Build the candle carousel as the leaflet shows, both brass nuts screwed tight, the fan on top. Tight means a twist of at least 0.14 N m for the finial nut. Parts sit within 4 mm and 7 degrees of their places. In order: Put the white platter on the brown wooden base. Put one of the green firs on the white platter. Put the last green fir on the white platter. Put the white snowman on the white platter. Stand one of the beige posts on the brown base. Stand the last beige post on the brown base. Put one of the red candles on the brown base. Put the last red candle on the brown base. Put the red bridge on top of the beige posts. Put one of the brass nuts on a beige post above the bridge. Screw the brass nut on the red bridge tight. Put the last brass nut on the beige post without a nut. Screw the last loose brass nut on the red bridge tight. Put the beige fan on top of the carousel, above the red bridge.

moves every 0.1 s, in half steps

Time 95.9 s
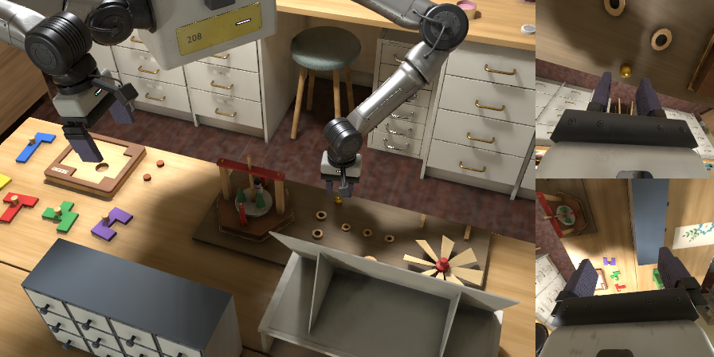C545 R424658434519598490466497406094e344599474 L531771505500600500402500520040e588677538

hold
L500500500
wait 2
L500520500500506500500
L498538499499510502500e490530503
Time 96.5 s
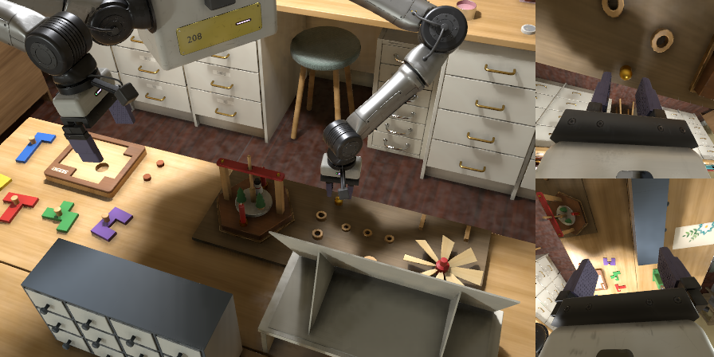C545 R424658434519598490466497406094e344599474 L531774505500600500403500523040e588678538

L496544499e491542514
L500538500500502500500
L502528501
L500516500
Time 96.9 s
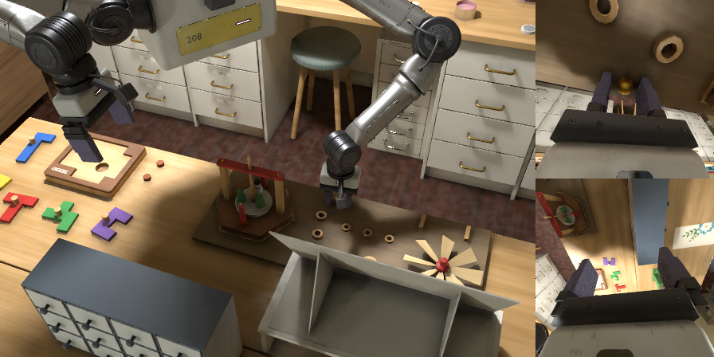C545 R424658434519598490466497406094e343599474 L531781505500600500403500525040e585685539

L500506500
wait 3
L500500500500500500477
hold
hold
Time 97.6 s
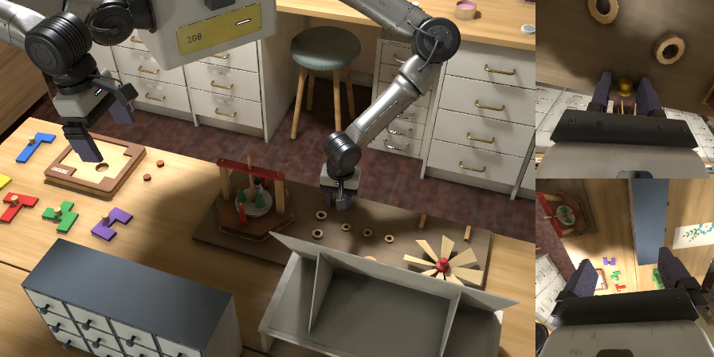C545 R424658434519598490466497406094e344599474 L531782505500600500403500525040e585685539

hold
hold
hold
hold
hold
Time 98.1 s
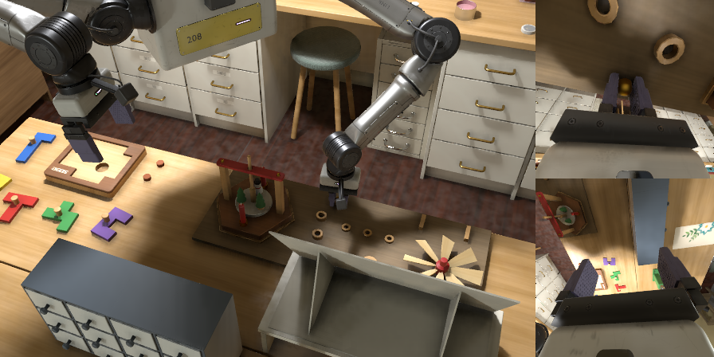C545 R424658434519598490466497406094e343599474 L531782505500600500403500525022e585685539

L498480499500500500495
L493446497
L480418490
L461408485500498500500e504460478
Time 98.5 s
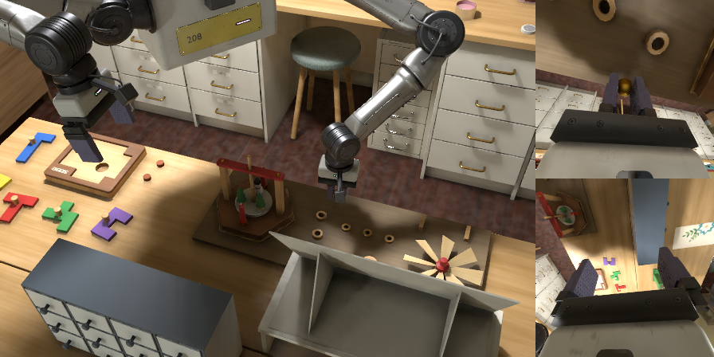C545 R424658434519598490466497406094e343599474 L529772504500600500403500525022e587681539

L445408481e493462461
L438408477500498500500e484464451
L436412478500496500500e479468449
L432414476
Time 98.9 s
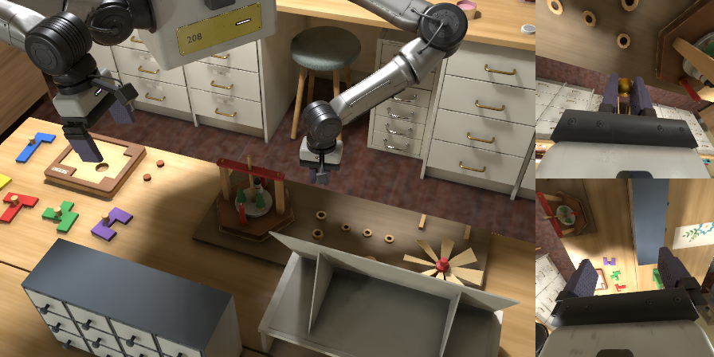C545 R424658434519598490466497406094e344598474 L517753500500600500403500523022e585673530

L426420476500498500500
L419428478500498500500
L417446482500498500500
L422466486500498500500e444494438
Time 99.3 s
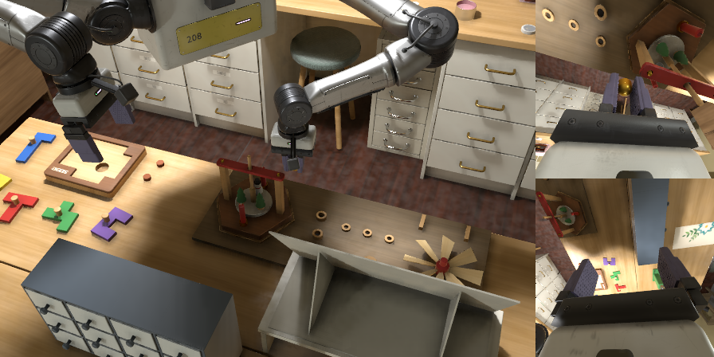C545 R424658434519598490466497406094e344598474 L500738495500600499402500521022e576669517

L441488491
L472506496
L494514500
L502512501
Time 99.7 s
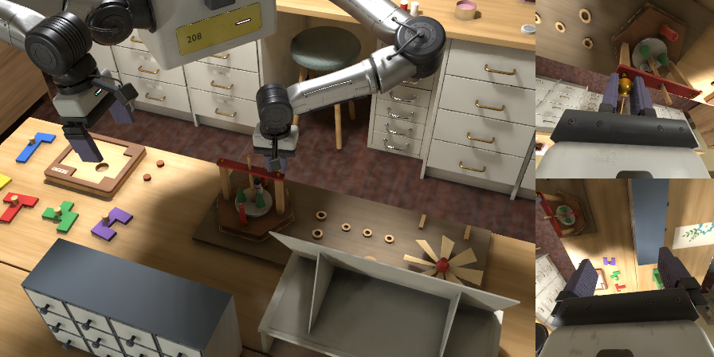C545 R424658434519598490466497406094e344598474 L492737494500600500402500520022e569670511

hold
L500504500
hold
hold
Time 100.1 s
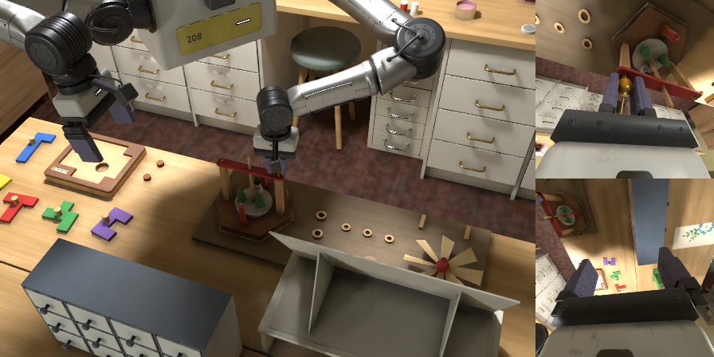C545 R424658434519598490466497406094e343598474 L492739494500600499402500520022e569671512

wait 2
L501504496
L500510494
L500510496
L498508499
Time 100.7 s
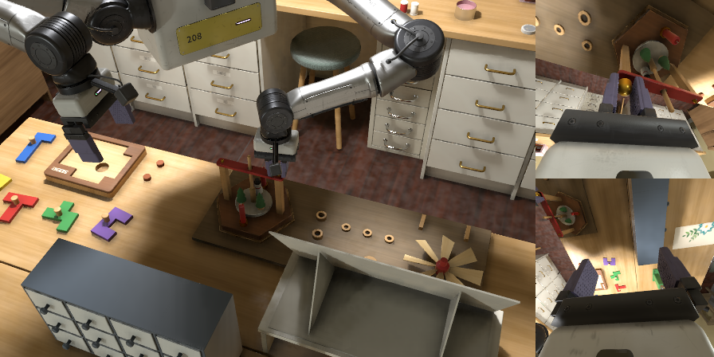C545 R424658434519598490466497406094e343598474 L492740493500600500402500521022e569672512

L500506500
L500506500
L500506500
hold
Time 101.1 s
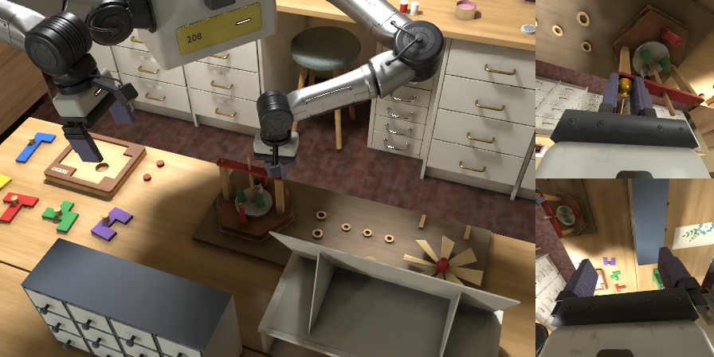C545 R424658434519598490466497406094e343598474 L492741493500600499402500521022e569673512

L500502500
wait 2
L500502500500544500490
L500502500500590500500
L500502500500612500500e491458479
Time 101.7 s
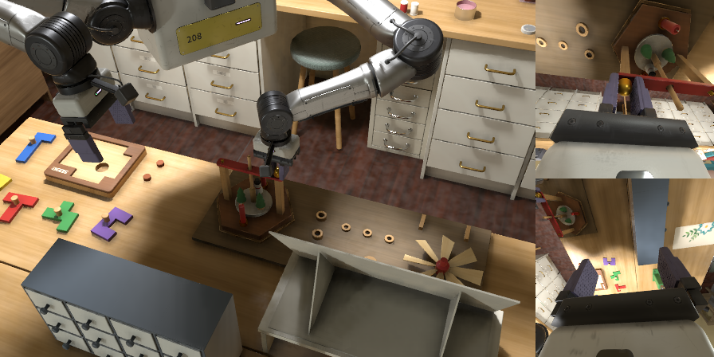C545 R424658434519598490466497406094e343598474 L492741493500600500413500550022e568670510

L500502500500614500500
L500502500500614500500e487452478
L503502499500612500500
L503502499498612499500
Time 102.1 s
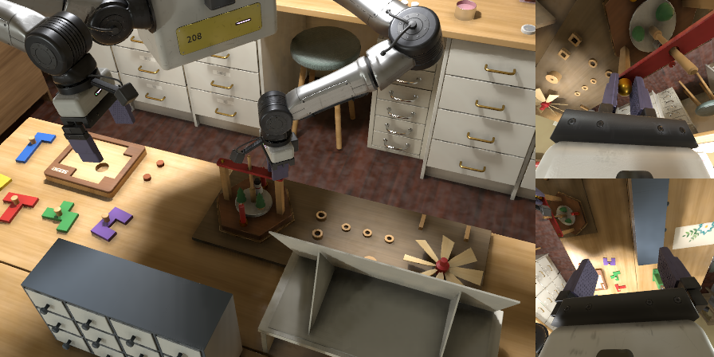C545 R424658434519598490466497406094e343598474 L492741493499600500478500597021e566660506

L503502499498614499500
L500502500498614499500e477460481
L500502500498612499500
L500502500498612499500e474458479
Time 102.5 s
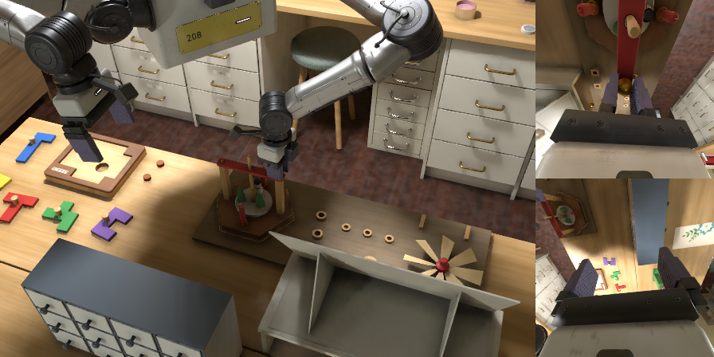C545 R424658434519598490466497406094e344598474 L493741493499600500556501583021e562652502

L501502498498614499500
L501502498498614499500
L500502500500612500500e489486494
L500502500500612500500e494498498
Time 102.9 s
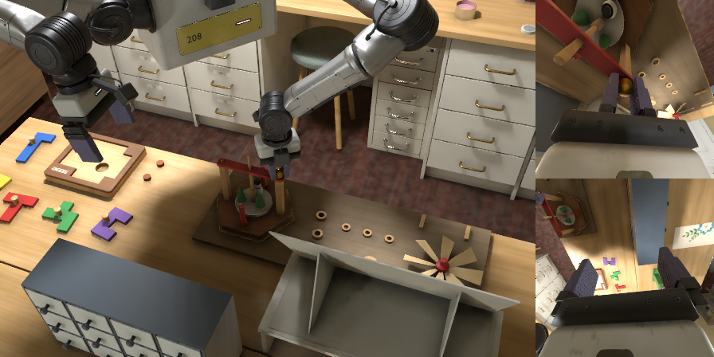C545 R424658434519598490466497406094e344598474 L493741493499600499599501515021e557645500

L500502500500614500500e500502500
L500502500498614499500e494500498
L500502500498612499500e498504499
L502502501499612497500
